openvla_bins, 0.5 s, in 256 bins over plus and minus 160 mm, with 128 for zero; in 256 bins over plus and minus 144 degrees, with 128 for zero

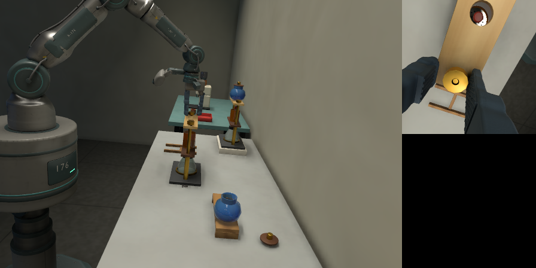R -57 -94 1329, -10 95 29, -99 -7 -13, 38. Base. Camera 557, 10 -95 -29

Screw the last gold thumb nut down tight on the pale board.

137 132 119 134 78 113 109 128 128 128
